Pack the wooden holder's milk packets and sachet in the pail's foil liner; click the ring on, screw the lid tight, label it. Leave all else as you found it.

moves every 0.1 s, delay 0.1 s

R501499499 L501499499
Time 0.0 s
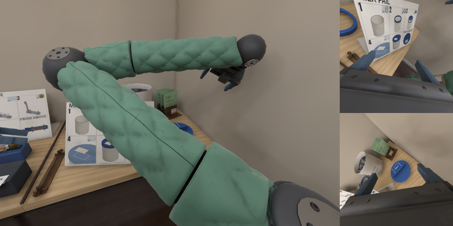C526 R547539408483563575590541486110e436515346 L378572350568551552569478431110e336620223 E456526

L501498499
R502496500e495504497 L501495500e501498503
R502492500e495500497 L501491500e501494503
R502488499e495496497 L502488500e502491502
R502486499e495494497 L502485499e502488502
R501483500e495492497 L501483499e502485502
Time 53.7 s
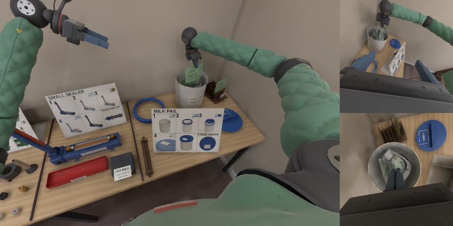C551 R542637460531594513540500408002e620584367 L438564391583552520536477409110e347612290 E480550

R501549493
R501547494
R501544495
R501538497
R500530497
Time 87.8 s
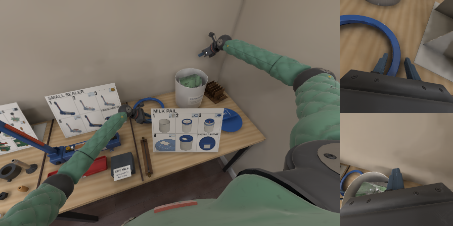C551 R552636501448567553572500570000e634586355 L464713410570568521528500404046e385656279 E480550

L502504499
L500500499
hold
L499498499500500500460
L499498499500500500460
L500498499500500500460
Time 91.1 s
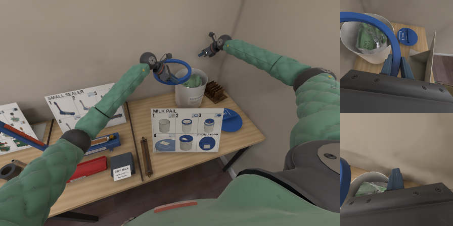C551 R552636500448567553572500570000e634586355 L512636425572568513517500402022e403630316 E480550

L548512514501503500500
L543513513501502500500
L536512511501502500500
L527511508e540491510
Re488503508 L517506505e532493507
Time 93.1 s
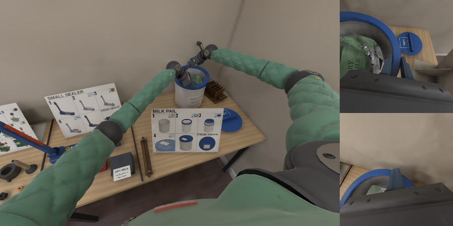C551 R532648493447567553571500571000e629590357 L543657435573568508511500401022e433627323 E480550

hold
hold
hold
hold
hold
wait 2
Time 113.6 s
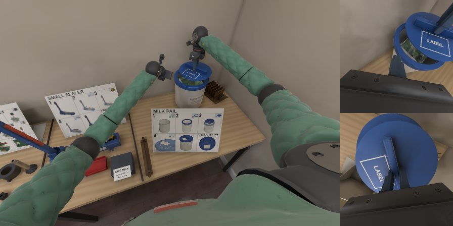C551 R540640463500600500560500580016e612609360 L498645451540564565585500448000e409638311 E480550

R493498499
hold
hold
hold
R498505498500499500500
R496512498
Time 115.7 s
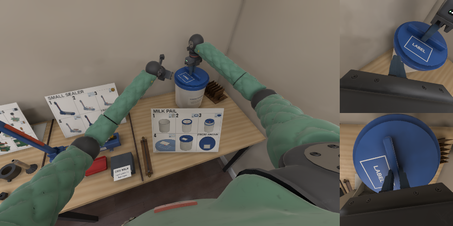C551 R536651464500600500589500546016e606615360 L498645452540564565585500448000e409638311 E480550

R498502497500551500500
R497502496500552500500
R497502497501552500500e477518498
R497502497501552500500
R497502497500552501500
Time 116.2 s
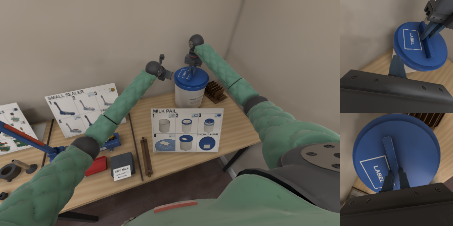C551 R536651464500600500589500454016e600623357 L498645452540564565585500448000e408638311 E480550

R497502498500553501500e473517498
R497502498500552500500 Le509499504
R497502498500552501500
R497502498500551501500
R498502498500544501500e487503502
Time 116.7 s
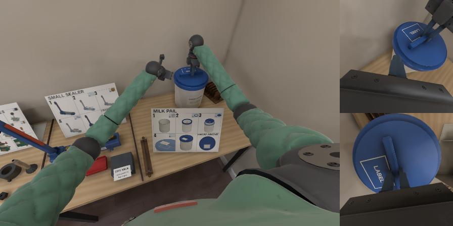C551 R536651464500600500512500401016e590633355 L498645452540564565585500448000e409638311 E480550

R498501499500534500500e503491506
R499501499500519500500
hold
R499501499
R499501499500501500500
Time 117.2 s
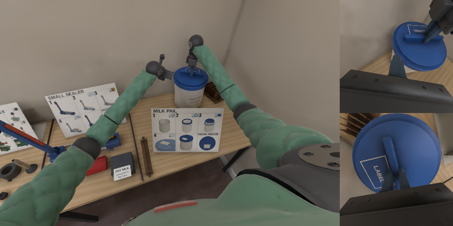C551 R536651464500600500472500404016e590633355 L498645452540564565585500448000e410638312 E480550

hold
hold
R499500499500500500540e500493505 L501499499
R499498498500500500540e504490506 L503500500
R500497499500500500540e503490506 L504501500
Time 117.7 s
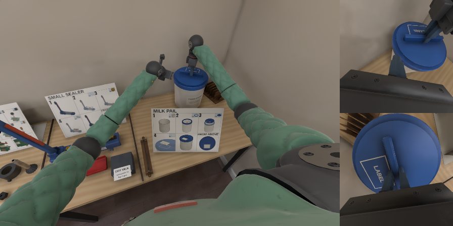C551 R536651464500600500471500404026e591632355 L499645452540564565585500448000e410638312 E480550

R500495499501501500540e502490506 L504501500
R499493498501501500540e501489507 L505501500500499500500
R499491497500498500540e503486509 L507501500
R499488498500486500521e513474513 L508502500
R499486499500473500500e524460517 L508502501
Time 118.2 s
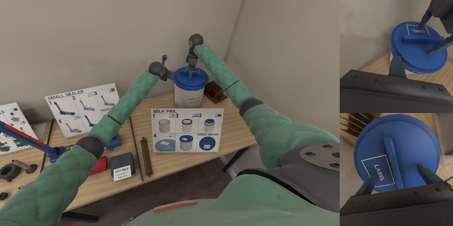C551 R536650464500600500475500403110e596627356 L502647453539564566586500449000e413638312 E480550

R501487499500461500500e521460516 L507502501
R501489498500452501500 L507503501
R499492498499449501500 L505502501
R499494498500448500500 L504501500
R499495499500448500500 L503501500
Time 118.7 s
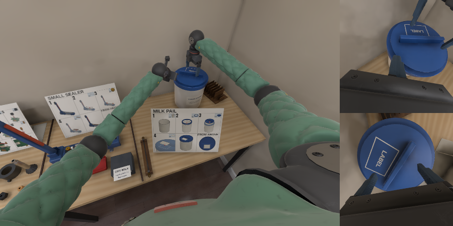C551 R536645464500600500553500415110e608611361 L505649454539564566586500449000e416638313 E480550

R499497498500448500500 L502501499
R499497498500447500500 L502501499
R500498498500447500500 L501501499
R500497499500447500500 L501502499
R499498498500448500500e494494506 L500502499
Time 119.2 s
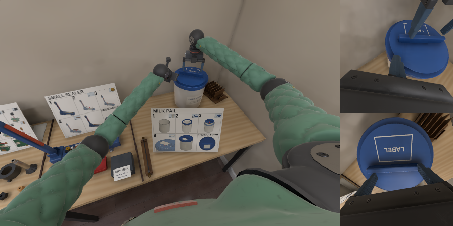C551 R536644464500600500600500498110e613603362 L507651455539564566586500449000e417638313 E480550

R499498499500448500500 L500502498
R499498499500448500500 L499501498
R500498498500448500500 L499500498
R500497498500448500500 L500500498
R499497498500447500500 L500500498
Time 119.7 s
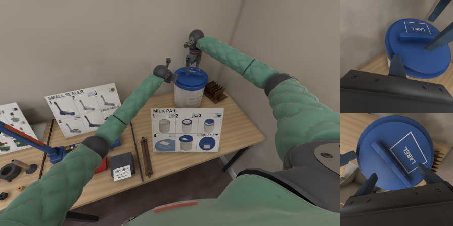C551 R536645463500600500556500583110e615598363 L507653455539564566586500449000e418639313 E480550

R499498498500449500500
R499498499500447500500 L499499499
R499498499500448500500 L499500498
R500498498500448500500
R500497498500448500500e492499505 L500500498
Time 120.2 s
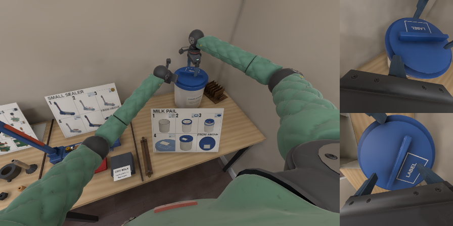C551 R536644464500600501463500593110e617592365 L507653455539564566586500449000e418639312 E480550

R499498498500447500500 L500499499
R499498498500447500500
R499498499500447500500 L499500499
R499498499500449500500 L500501498
R500498499500458500500
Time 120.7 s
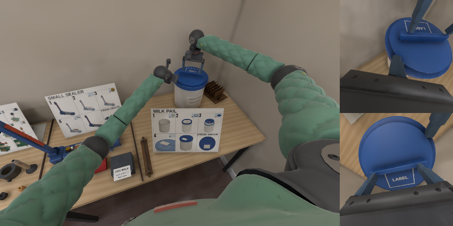C551 R536644464500600500402500520110e618589365 L507654455539564566586500449000e418639313 E480550

R500499498500467499500 L499502499
R500501499500482499500 L499503499
R499505499500493500500
R499509499 L499504499
R499511499
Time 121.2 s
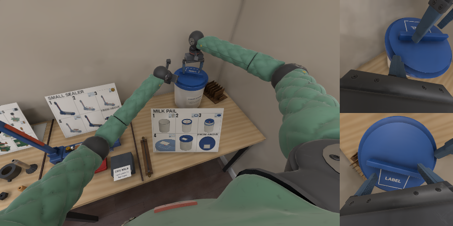C551 R536647464500600500402500478110e618588366 L507654455540564566586500449000e418639313 E480550

R499509499 L500505499
R499505498
hold
hold
R500498499
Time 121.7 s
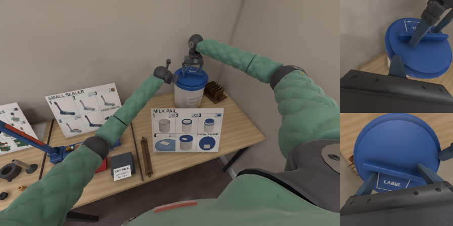C551 R536651464500600500402500479110e617589366 L507654455540563566586500449000e418639313 E480550

L499506499
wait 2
R499498499500514500500
R499498499500529500500 L500507499
R499498499500540500500 L500508499
R499498499500548500500 L500509499
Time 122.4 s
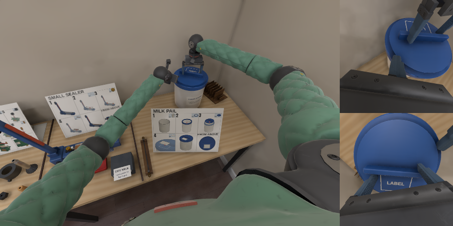C551 R536650464500600500400500508110e617590366 L507654456540563567586500449000e418639313 E480550

R500498499500552500500 L500510499
R500498499500554500500
R500499499500554500500
R499499499500553500500e489513501
R500499499500554500500
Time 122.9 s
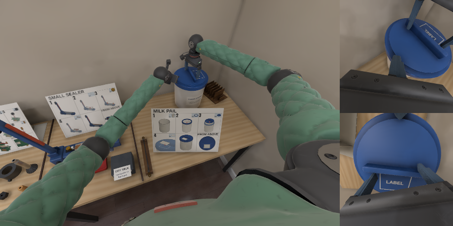C551 R536650465500600500452500588110e616593366 L507654456540563567586500449000e418640313 E480550

R500499499500552500500
R500498499500553500500
R499498499500553500500
R499498499500553500500
R499498498500554500500
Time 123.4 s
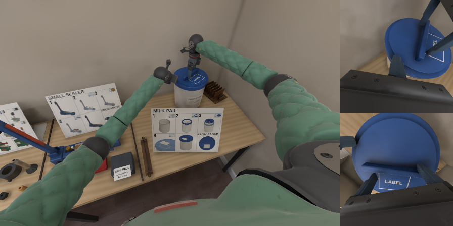C551 R536651465500600500547500588110e614598365 L507654456540563567586500449000e418640313 E480550

R499498498501554500500e488514501
R499498499500552500500
R500499499500546500500
R499498499500541499500
R499499498500531499500
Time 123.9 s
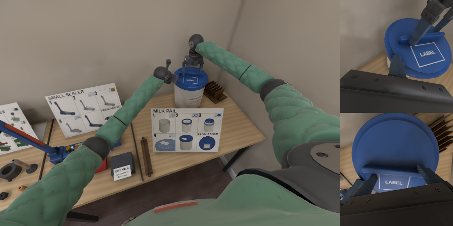C551 R536650465500600500599500513110e612604363 L507654456540563567586500449000e418640313 E480550

R499498499500522500500
R499498499500518500500
R500498499501515500500
R500498499501514500500
R500498499500514500500
